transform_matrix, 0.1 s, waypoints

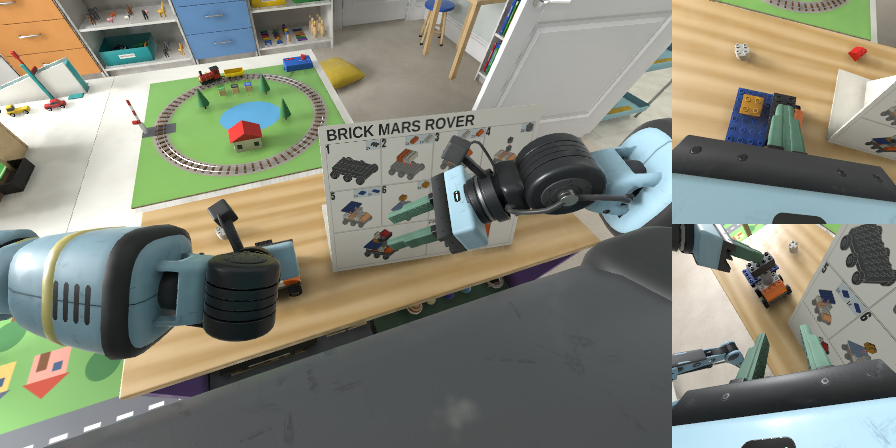R 378 -188 185, 30 67 -68, 91 -42 -1, 41. L 437 30 128, 66 -4 -75, -5 -100 1, 0. Base. Camera 179 -22 545, 54 -17 -82, -30 -95 0
right matrix: 0.291 0.908 0.302 0.378 0.614 -0.419 0.669 -0.188 0.734 -0.009 -0.679 0.185; gripper: 0.041
left matrix: 0.752 -0.050 0.658 0.437 -0.034 -0.999 -0.037 0.030 0.659 0.006 -0.752 0.128; gripper: 0.000
base: 0.000 0.000 0.000

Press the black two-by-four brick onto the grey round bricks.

right matrix: 0.291 0.908 0.302 0.379 0.614 -0.419 0.669 -0.188 0.734 -0.009 -0.679 0.185
left matrix: 0.777 -0.049 0.628 0.437 -0.034 -0.999 -0.037 0.031 0.629 0.007 -0.778 0.137
